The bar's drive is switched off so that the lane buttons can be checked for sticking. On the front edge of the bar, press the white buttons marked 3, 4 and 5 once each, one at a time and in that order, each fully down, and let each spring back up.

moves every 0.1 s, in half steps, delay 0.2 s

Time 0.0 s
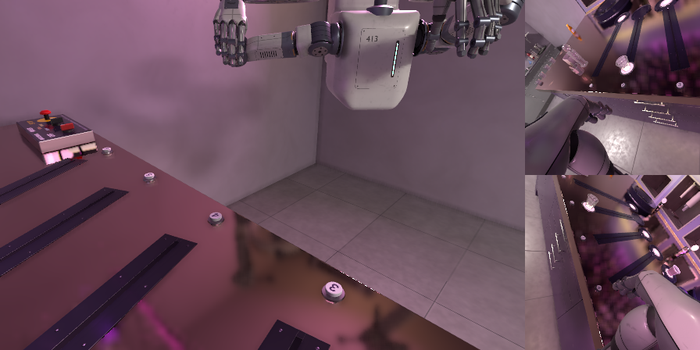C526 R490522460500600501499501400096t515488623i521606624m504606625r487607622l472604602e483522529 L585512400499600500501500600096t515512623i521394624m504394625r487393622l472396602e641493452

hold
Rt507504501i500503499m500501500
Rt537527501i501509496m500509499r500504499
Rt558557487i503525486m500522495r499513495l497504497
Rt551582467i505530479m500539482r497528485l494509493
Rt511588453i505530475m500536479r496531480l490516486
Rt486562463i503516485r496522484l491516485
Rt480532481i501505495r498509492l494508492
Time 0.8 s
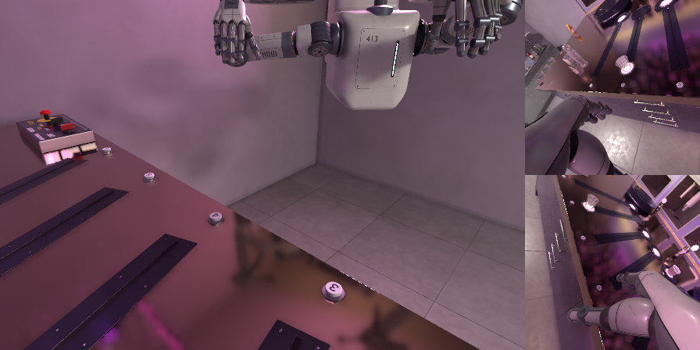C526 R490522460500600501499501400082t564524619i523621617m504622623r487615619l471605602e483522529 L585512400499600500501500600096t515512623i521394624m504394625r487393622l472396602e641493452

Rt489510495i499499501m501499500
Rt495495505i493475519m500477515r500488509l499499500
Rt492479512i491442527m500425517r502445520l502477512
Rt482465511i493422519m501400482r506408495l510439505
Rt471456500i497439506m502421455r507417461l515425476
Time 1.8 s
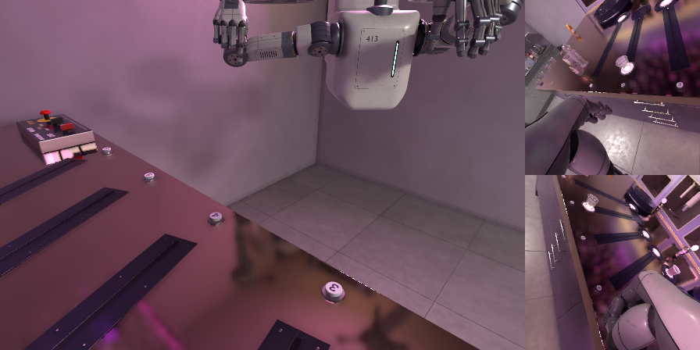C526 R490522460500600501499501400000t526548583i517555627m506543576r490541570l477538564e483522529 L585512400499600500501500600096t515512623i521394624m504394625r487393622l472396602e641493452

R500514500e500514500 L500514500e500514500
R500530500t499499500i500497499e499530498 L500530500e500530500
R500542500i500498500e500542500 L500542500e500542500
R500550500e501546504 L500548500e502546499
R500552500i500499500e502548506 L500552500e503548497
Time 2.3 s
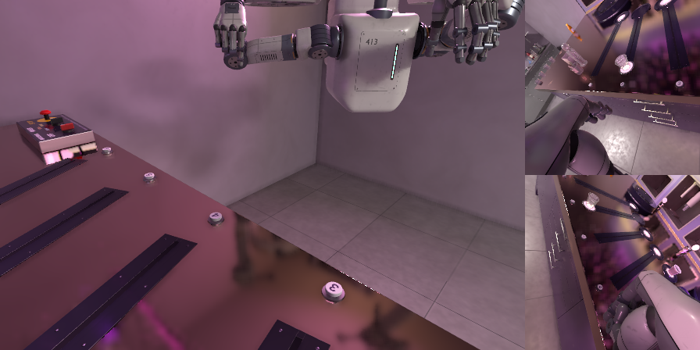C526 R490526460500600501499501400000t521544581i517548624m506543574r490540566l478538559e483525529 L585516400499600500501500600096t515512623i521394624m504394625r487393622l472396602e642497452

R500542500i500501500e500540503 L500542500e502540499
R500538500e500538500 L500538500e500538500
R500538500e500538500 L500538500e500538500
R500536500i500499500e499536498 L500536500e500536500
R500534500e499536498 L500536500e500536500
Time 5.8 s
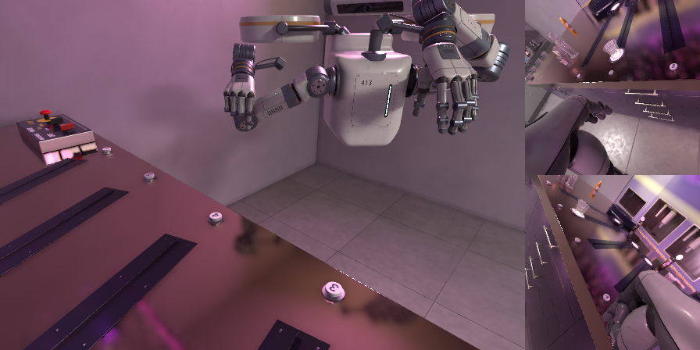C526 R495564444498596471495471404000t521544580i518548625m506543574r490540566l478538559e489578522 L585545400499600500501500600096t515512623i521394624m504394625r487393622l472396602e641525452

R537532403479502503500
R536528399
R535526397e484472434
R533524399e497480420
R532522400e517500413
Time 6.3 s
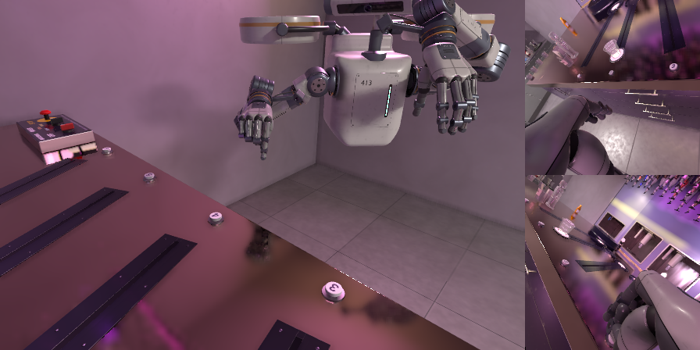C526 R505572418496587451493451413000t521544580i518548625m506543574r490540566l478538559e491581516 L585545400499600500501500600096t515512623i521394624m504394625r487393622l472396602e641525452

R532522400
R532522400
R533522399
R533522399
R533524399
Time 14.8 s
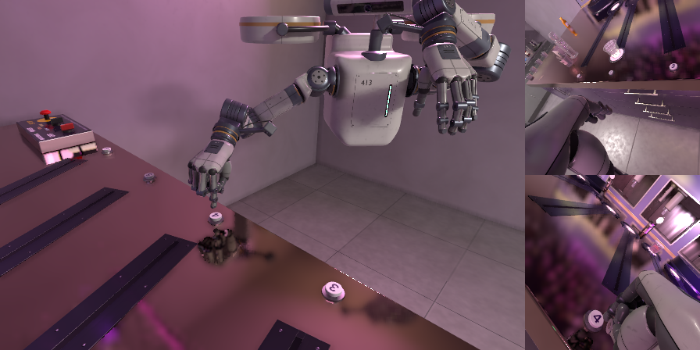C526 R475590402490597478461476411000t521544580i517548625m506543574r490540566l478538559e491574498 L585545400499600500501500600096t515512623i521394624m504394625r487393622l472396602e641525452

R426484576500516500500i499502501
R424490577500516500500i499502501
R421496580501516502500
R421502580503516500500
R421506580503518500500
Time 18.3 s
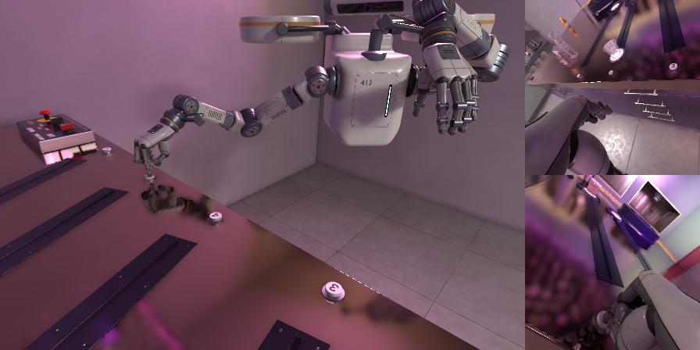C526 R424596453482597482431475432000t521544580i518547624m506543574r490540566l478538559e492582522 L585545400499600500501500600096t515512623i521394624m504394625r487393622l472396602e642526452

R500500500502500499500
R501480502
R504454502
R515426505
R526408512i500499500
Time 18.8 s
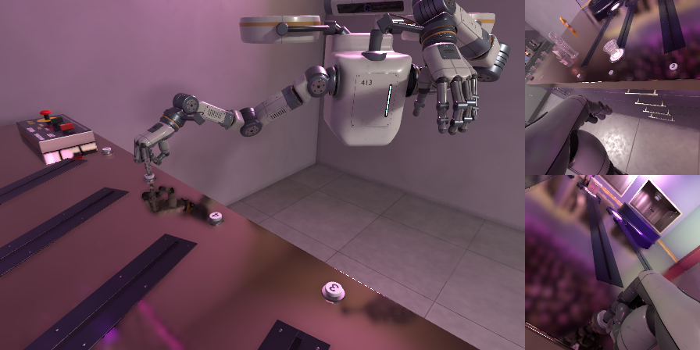C526 R424595453482597483431476432000t521544580i517549625m506543574r490540566l478538559e492581522 L585545400499600500501500600096t515512623i521394624m504394625r487393622l472396602e642525452

R536406516
R544416520500500497500
R541440520i500499500
R532460515
R518482508
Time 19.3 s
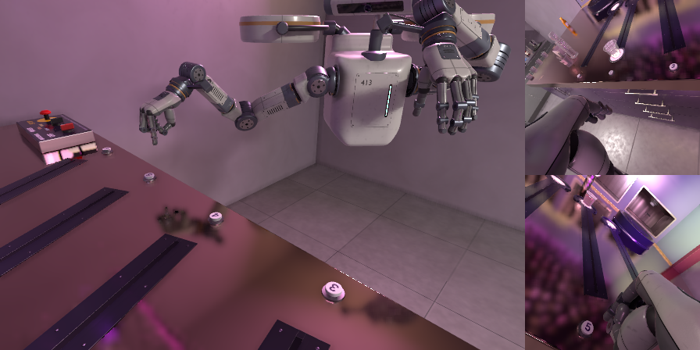C526 R432572457482597483431476432000t521544580i517548625m506543574r490540566l478538559e488575522 L585545400499600500501500600096t515512623i521394624m504394625r487393622l472396602e642525452

R505494503500500500500
hold
hold
hold
hold
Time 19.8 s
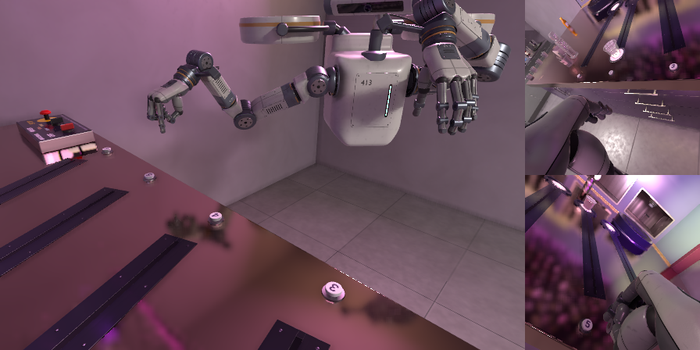C526 R436567460482597483431476432000t521544580i517548625m506543574r490540566l478538559e488574522 L585545400499600500501500600096t515512623i521394624m504394625r487393622l472396602e642525452

hold
hold
hold
hold
hold
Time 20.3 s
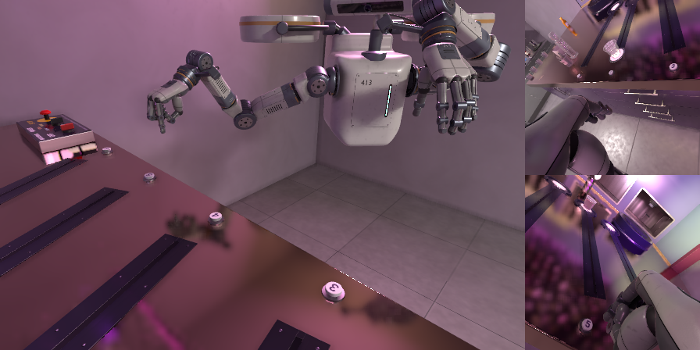C526 R436567460483597483431476432000t521544580i517548625m506543574r490540566l478538559e488574522 L585545400499600500501500600096t515512623i521394624m504394625r487393622l472396602e642525452

hold
hold
hold
hold
hold
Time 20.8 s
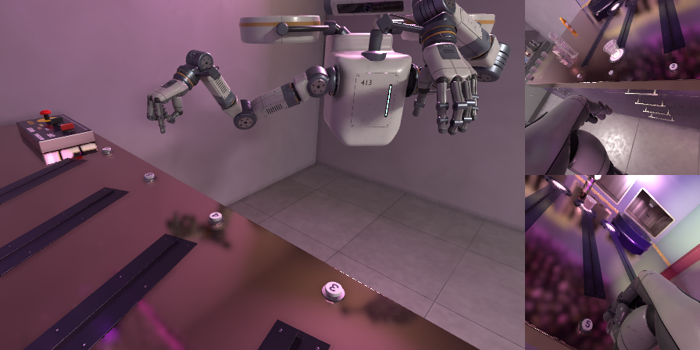C526 R436567460483597483431476432000t521544580i517548625m506543574r490540566l478538559e488574522 L585545400499600500501500600096t515512623i521394624m504394625r487393622l472396602e642525452

hold
hold
hold
hold
hold
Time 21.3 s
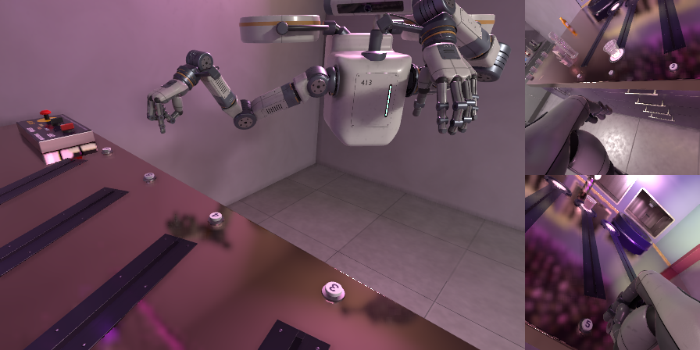C526 R436567460483597483431476432000t521544580i517548625m506543574r490540566l478538559e488574522 L585545400499600500501500600096t515512623i521394624m504394625r487393622l472396602e642525452

done
